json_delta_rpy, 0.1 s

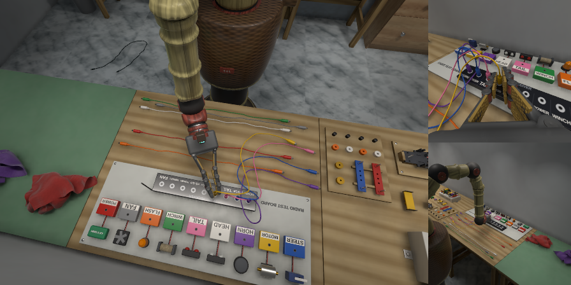R 695 38 64, 82 41 -41, 46 -89 3, 11. Base. Camera 817 70 680, -41 -9 -91, -18 98 -1

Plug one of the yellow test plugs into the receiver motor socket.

{"arm": {"position": {"x": -0.6, "y": -0.6, "z": -2.3}, "grip": 0.00}}
